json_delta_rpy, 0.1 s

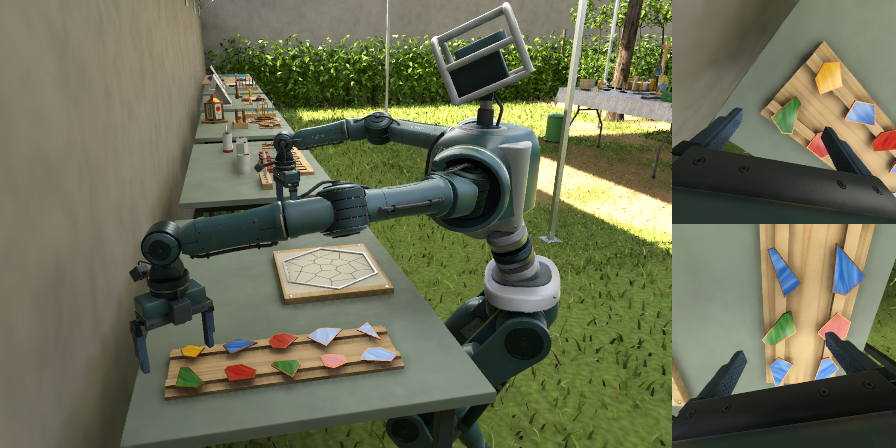R 641 -216 879, 0 0 -100, 70 -72 0, 110. L 495 621 873, -1 0 -100, -52 -85 0, 110. Base. Camera -25 1299 1400, 29 -89 -34, -95 -31 -1

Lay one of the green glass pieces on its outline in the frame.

{"left": {"position": {"x": -1.2, "y": 0.0, "z": -3.1}, "grip": 0.64}}
